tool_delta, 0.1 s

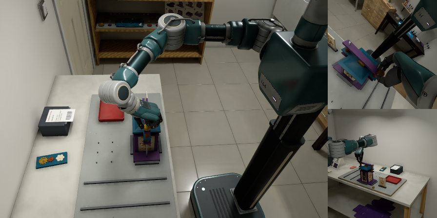R -19 680 584, -1 100 1, 95 0 32, 18, tips 15 30 124, 24 61 125, 6 64 125, -10 42 56, -22 41 51. Base. Camera 916, 4 71 70, 100 -6 0

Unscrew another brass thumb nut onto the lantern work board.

R499500500500499541501t501499500i500501500m500501500r500500500l501499501
